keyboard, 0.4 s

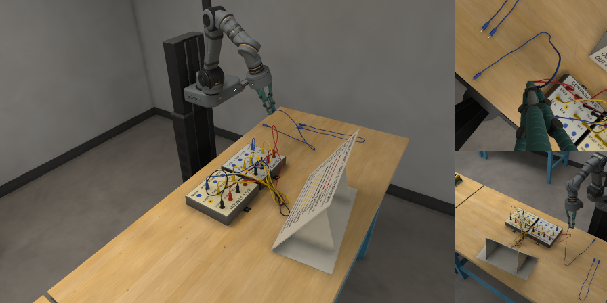R 159 636 1256, 32 95 5, 75 -22 -63, 13. Base. Camera 832, -3 56 83, 100 5 0

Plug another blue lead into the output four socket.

> a48 r4 s76 k8 e3 l9 x13
